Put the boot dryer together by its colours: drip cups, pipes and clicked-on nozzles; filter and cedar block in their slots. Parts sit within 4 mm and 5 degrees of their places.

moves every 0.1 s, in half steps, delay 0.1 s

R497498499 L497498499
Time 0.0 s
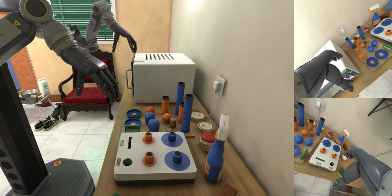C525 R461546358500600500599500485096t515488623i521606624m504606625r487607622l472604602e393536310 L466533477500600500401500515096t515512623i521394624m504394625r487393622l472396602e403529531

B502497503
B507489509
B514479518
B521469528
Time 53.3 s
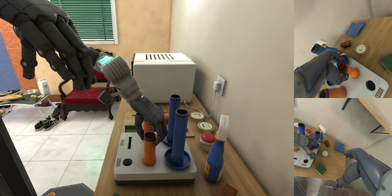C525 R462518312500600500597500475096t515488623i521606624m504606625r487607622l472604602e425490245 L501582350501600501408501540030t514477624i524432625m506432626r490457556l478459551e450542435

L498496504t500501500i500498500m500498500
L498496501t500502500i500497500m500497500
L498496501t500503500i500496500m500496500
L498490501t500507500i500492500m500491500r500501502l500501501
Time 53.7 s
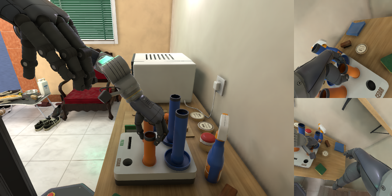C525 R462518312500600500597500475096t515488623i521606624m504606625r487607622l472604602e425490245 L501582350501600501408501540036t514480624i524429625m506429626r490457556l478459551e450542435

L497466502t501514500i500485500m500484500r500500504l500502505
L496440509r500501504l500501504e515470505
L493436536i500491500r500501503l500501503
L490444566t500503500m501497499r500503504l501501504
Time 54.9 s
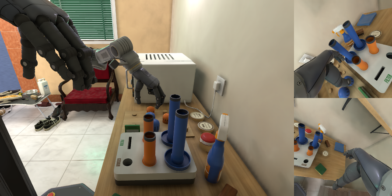C525 R462518312500600501597500475096t515488623i521606624m504606625r487607622l472604602e425490245 L501572393501600501407501537066t515494624i524413625m507413625r490460566l479461559e434543464

L543516591500488500500e475498524
L552516585500488500500e485496513
L556520581500486500500e495494507
L556528576500486500500
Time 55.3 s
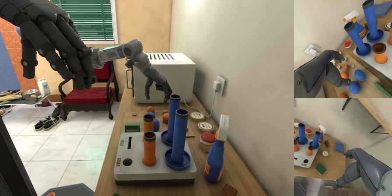C525 R462518312500600500597500475096t515488623i521606624m504606625r487607622l472604602e425490245 L513576415500600501404500528065t515494624i524413625m507413625r490460566l479461559e428543470

L553544567500486500500
L546558559499488498500
L532574544499490498500
L521580527500490500500
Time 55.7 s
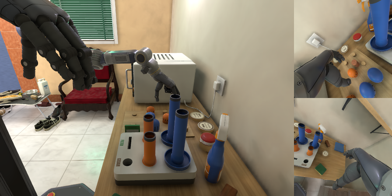C525 R462518312500600500597500475096t515488623i521606624m504606625r487607622l472604602e425490245 L523587427500600500402500520066t515494624i524413625m507413625r490460566l479461559e428544469

L510572513500492500500e500518484
L503554505
L498530501
hold
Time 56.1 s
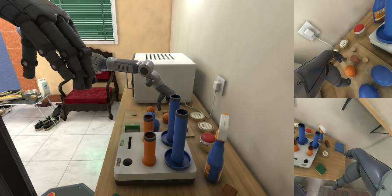C525 R462518312500600500597500475096t515488623i521606624m504606625r487607622l472604602e425490245 L525601429500600500401500516065t515494624i524413625m507413625r490460566l479461559e427549465

hold
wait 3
L499498498
L498498497
hold
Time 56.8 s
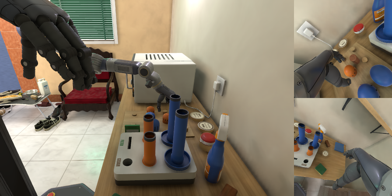C525 R462518312500600500597500475096t515488623i521606624m504606625r487607622l472604602e425490245 L525601429500600500401500516065t515494624i524413625m507413625r490460566l479461559e427549465

hold
hold
L498528501t500492500i500509500m500508500
L498554501t500488500i500512500m500512500
L497552499i500512500m500512500
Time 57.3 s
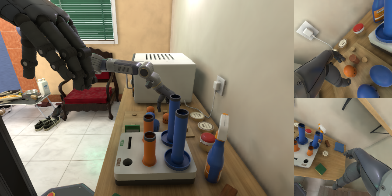C525 R462518312500600500597500475096t515488623i521606624m504606625r487607622l472604602e425490245 L525606429500600500401500515058t515490625i524417625m507417625r490460566l479461559e427551463

L498534501t500490500i500512500m500512500
L498516501t500490500i500512500m500512500
Lt501495499i499503499m500502499
Lt502477495i498508498m499507497r500499498l500500498
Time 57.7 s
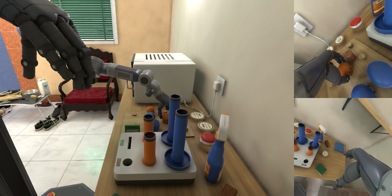C525 R462518312500600500597500475096t515488623i521606624m504606625r487607622l472604602e425490245 L525612429500600500401500516041t514484625i525428626m507428626r490460566l479461559e427552462

L497502499500498500500t504460487i497515495m499513494r500500497
Lt505458484i498520494m499518493l501500497
L497496499t505457483i498524493m500521492r500500497
L498474501m500522492r500500497l501499498
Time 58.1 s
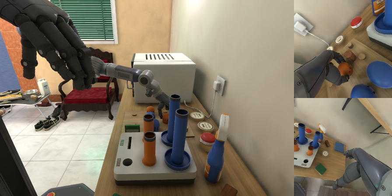C525 R462518312500600500597500475096t515488623i521606624m504606625r487607622l472604602e425490245 L525612429500600500401500515038t514480624i524427625m506427625r490460563l479461557e427553462

L498448501i497525493l500500498e505480516
L493424495500504500500r500500497l500500498e502474524
L482410489500506500500e499474526
L465412479500508500500r500499497l500499498e492480526
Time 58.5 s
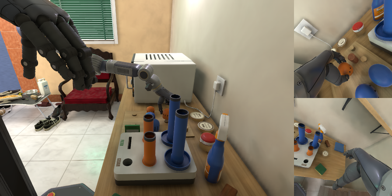C525 R462518312500600500597500475096t515488623i521606624m504606625r487607622l472604602e425490245 L524600428500600500401500516037t514480624i526428626m507427625r490460560l479460554e427548466

L450422469500508500500e485488522
L436438458500510500500e481496518
L427450450500512500500t506458483r499499498l500499498e478502513
L428458440498512501500e485504506
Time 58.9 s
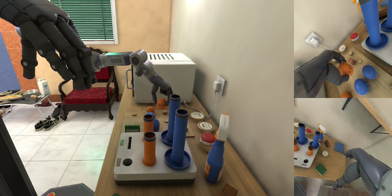C525 R462518312500600500597500475096t515488623i521606624m504606625r487607622l472604602e425490245 L513584421501600500403501523037t514480624i526428626m507427625r490459558l479459553e422547471

L436462433499510503500e502500499
L449462423501510502500i495524492r500498499e522494490
L464460414500512500500e540488481
L482462409498512501500e557482471
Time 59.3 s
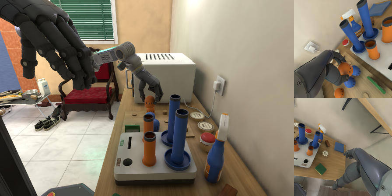C525 R462518312500600500597500475096t515488623i521606624m504606625r487607622l472604602e425490245 L500575406501600500405501531038t515480624i525428626m507428625r490458556l478459551e425546469

L497464407498510501500e567476461
L504470407500508500500e568476454
L505478414500508500500e560478451
L506496434500506500500
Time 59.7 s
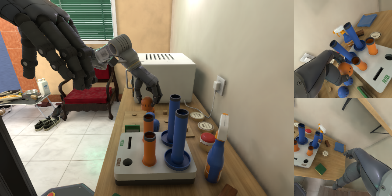C525 R462518312500600500597500475096t515488623i521606624m504606625r487607622l472604602e425490245 L499568385500600500407500538038t515480624i524428626m507428625r490457556l478459551e439541459

L503512457
L500512479
hold
L497500502
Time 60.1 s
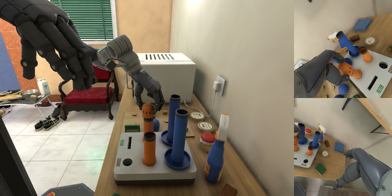C525 R462518312500600500597500475096t515488623i521606624m504606625r487607622l472604602e425490245 L500570377500600500408500540038t515480624i524428626m507428625r490457556l478459551e442541455

hold
hold
hold
L500504504
L500508507497500499500
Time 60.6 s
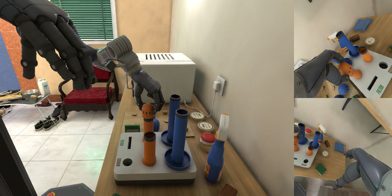C525 R462518312500600500597500475096t515488623i521606624m504606625r487607622l472604602e425490245 L500570377500600500408500540038t515480624i524428626m507428625r490457556l478459551e442542455

L499512505
L498516501
L498520501
L497524502
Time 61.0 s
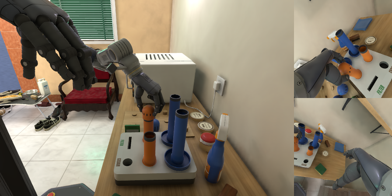C525 R462518312500600500597500475096t515488623i521606624m504606625r487607622l472604602e425490245 L500572377500600499408501540038t515481624i524428625m507428625r490457556l478459551e440543456

L498534501
L498544501t507457483
L497536502t505457483i497523493
L497534502
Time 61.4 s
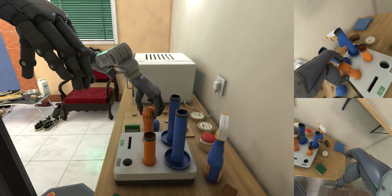C525 R462518312500600500597500475096t515488623i521606624m504606625r487607622l472604602e426490245 L500575377502600498408503540038t515482624i524429625m507429624r490457556l478459551e439545455

L497534502
hold
hold
L497508502t502476495i499511498m499510497e504492502
L497484502t500501500i500501500m500501500
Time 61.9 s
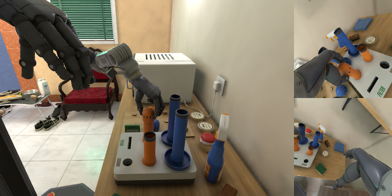C525 R462518312500600500597500475096t515488623i521606624m504606625r487607622l472604602e426490245 L500575377502600498408502540038t514482624i524429625m507429624r490457556l478459551e439546455

L497482502t500502500i500499500m500499500
L497484502t500502500i500497500m500498500
L494490501t500502500i500496500m500496500
L494490501t500506500i500492500m500492500r500501502l500501501
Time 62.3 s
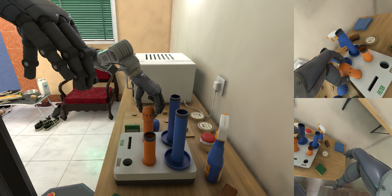C525 R462518312500600500597500475096t515488623i521606624m504606625r487607622l472604602e425490245 L500572377500600499408501540044t514485624i524426625m506426625r490457556l478459551e440543456

L497470506t501510500i500487500m500486500r500504503l501503503
L500450521t501508500i500490500m500489501r500501505l501502505
L502464555500498500500t501504500r500501504l500501503
L501492585500496500500r500499505l500500502e461502548
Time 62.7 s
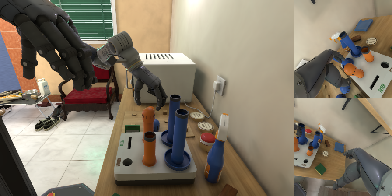C525 R462518312500600501597500475096t515488623i521606624m504606625r487607622l472604602e425490245 L501565383500600499408501539065t515494624i524414625m507414625r490459560l479461555e440541459

L500512599500496500500i499499500r500501505l500499503e446510554
L500522604500496500500t500499500e438516548
L500528599500496500500r500500502l501500503e437518539
L501532597500496500500r500500501l500500502e437518532
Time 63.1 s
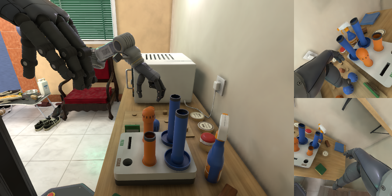C525 R462518312500600500597500475096t515488623i521606624m504606625r487607622l472604602e425490245 L501569402501600499407501536065t515494624i523413625m507413626r490460565l478460558e430543468

L502534596501494502500e442516527
L503534597502494499500l500500501e445514520
L501538594502496499500e447514517
L500544592500494500500e451514512
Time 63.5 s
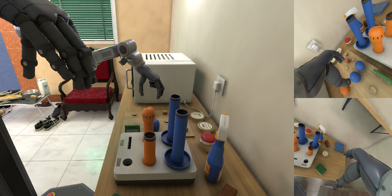C525 R462518312500600500597500475096t515488623i521606624m504606625r487607622l472604602e425490245 L503578426501600500406501533065t515493624i523413625m507413626r490460566l478461560e414547475

L501550590500494500500
L501556585500496500500
L500564572500496500500
L501568557
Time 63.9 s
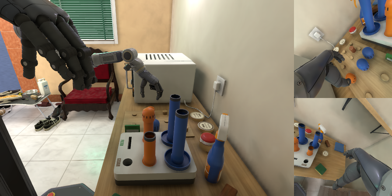C525 R462518312500600500597500475096t515488623i521606624m504606625r487607622l472604602e425490245 L503588443500600499404500530065t515493624i523413625m507413626r490460566l478461560e407550476

L498562536503498501500
L498550517e493510492
L499528505
L499508503
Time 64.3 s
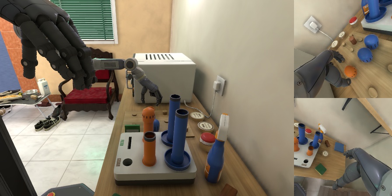C525 R462518312500600500597500475096t515488623i521606624m504606625r487607622l472604602e425490245 L504601449500600500404500528065t515493624i523413625m507413626r490460566l478461560e403554474

hold
hold
L499526498499498498500t500495500i500504500m500504500
L499554498t500487500i500512500m500512500
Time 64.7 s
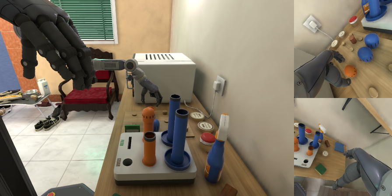C525 R462518312500600500597500475096t515488623i521606624m504606625r487607622l472604602e425490245 L504602450500600500404500528065t515493624i523413625m507413626r490460566l478461560e403554474

L497552499i500512500m500512500
L498534501t500489500i500512500m500513500
L500516500t500490500i500512500m500513500
Lt500496500i500502500m500503499
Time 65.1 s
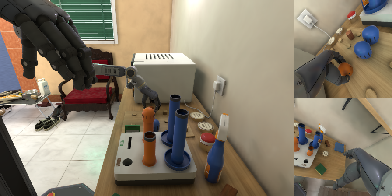C525 R462518312500600500597500475096t515488623i521606624m504606625r487607622l472604602e425490245 L504612450500600500404501527041t515482624i523426625m507426626r490460566l478461560e402558470

Lt502477495i499508498m499509496r500500498l501500498
L497502499t504461486i498514495m499515492r500500497
Lt505457483i498519494m499519492l501500497
L497496499t504457483i498523493m499523491r500500497
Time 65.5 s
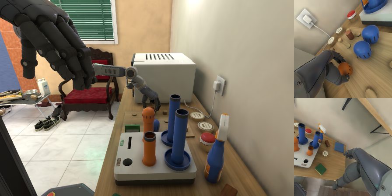C525 R462518312500600500597500475096t515488623i521606624m504606625r487607622l472604602e425490245 L504612449500600500404500528038t515480624i524427625m506426625r490460564l479461558e402558470

L497470499t504459484r500500497l500500497
L499440498e505478520
L499414494t504458483r500500497l500500498e512468528
L497400483500502500500i497522494r500500497l500499498
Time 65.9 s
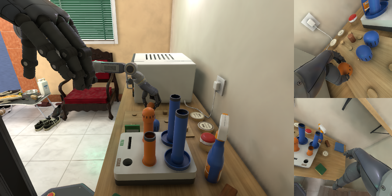C525 R462518312500600500597500475096t515488623i521606624m504606625r487607622l472604602e425490245 L504601449501600500404501528037t515480624i524428625m505427625r490460560l479461555e403554474

L498396464500504500500
L498402448r500499498l500499498
L499412434500504500500e542466513
L498420425e549464509
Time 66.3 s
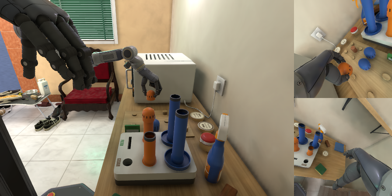C525 R462518312500600500597500475096t515488623i521606624m504606625r487607622l472604602e425490245 L504582440501600500404501529037t515480624i523427625m505427625r490460558l479459553e407549476

L496428414498504501500r499499499l500499499e555468498
L496436410498504501500e561470490
L498446404500504500500e564472483
L497452400500504500500r500499499e568472474
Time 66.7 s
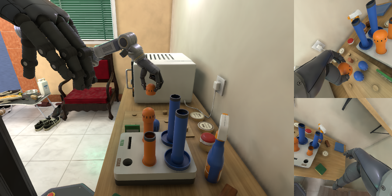C525 R462518312500600500597500475096t515488623i521606624m504606625r487607622l472604602e425490245 L503565418500600500405500533037t515480624i523427625m505427625r490459557l478458552e422541475

L496458398500504500500e570474466
L495464396500504500500e571474459
L496472394500504500500e570476453
L497482391500504500500e566480443
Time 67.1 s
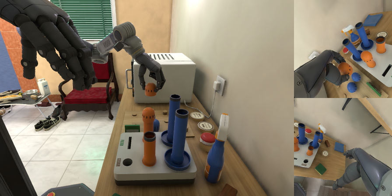C525 R462518312500600500597500475096t515488623i521606624m504606625r487607622l472604602e425490245 L502557395500600500406500535037t515480624i523427625m505427625r490458556l478458551e438535466

L497492391500504500500e561486434
L497500391499504498500e555486431
L495510392e548490428
L494518395499504498500e541496423
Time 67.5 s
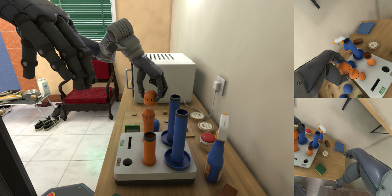C525 R462518312500600500597500475096t515488623i521606624m504606625r487607622l472604602e425490245 L502557374500600500407500538037t515480624i523427625m505427625r490458556l478458551e447532455

L495528399t503458483i498523493m501523492r500499499e532502424
L496540410498502501500e522508430
L497548439498502501500e507516452
L496546470499502498500e498518476
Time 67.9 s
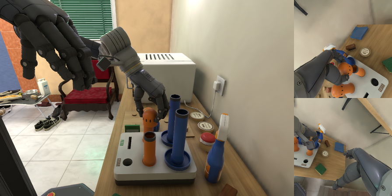C525 R462518312500600500597500475096t515488623i521606624m504606625r487607622l472604602e425490245 L501565353499600500408500540037t514480624i524428625m508426626r490457556l478458551e455532438

L497528490
L497508499
hold
hold
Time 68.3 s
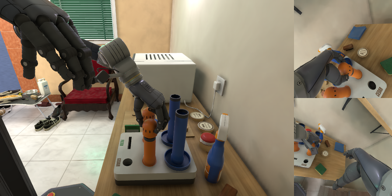C525 R462518312500600500597500475096t515488623i521606624m504606625r487607622l472604602e426490245 L501570350500600500408501540037t513480624i525428625m508426626r490457556l478458551e454535435

hold
Lt507458483
hold
L498498504
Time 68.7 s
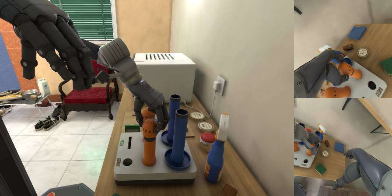C525 R462518312500600501597500475096t515488623i521606624m504606625r487607622l472604602e425490245 L501570350500600500408501540037t514480624i525428625m508426626r490457556l478458551e454535435

hold
hold
hold
L498504501
L499512503501500502500
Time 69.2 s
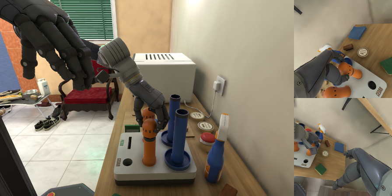C525 R462518312500600500597500475096t515488623i521606624m504606625r487607622l472604602e425490245 L501570350500600500408501540037t515480624i525428625m508426626r490457556l478458551e454535436

L499516503
L498516501
L497520502
L498526504
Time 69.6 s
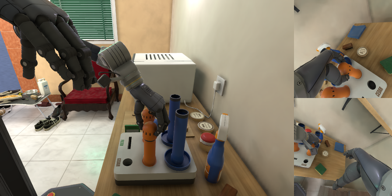C525 R462518312500600500597500475096t515488623i521606624m504606625r487607622l472604602e425490245 L501573350500600500408500540037t515480624i525428625m508427626r490457556l478458551e453536435

L499536503t507457482
L498546504
L498540504t505457483i497521494m497523491
hold
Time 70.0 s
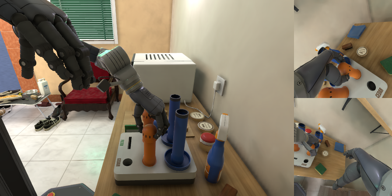C525 R462518312500600500597500475096t515488623i521606624m504606625r487607622l472604602e425490245 L501575350501600499409502540037t515481624i524429625m508428625r490457556l478458551e452538435

hold
hold
hold
L498510508t503466489i498515496m500516495
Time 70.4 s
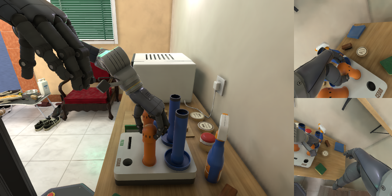C525 R462518312500600500597500475096t515488623i521606624m504606625r487607622l472604602e426490245 L501576350501600499409502541037t514481624i524430625m505428624r490457556l478458551e452538435

L498488508t501488498i499505499m500506499e507488500
L499486505t500501500i500499500m500499500e508484502
L497486502t500502500i500498500m500499500e503492501
Lt500503500i500497500m500497500e501498497
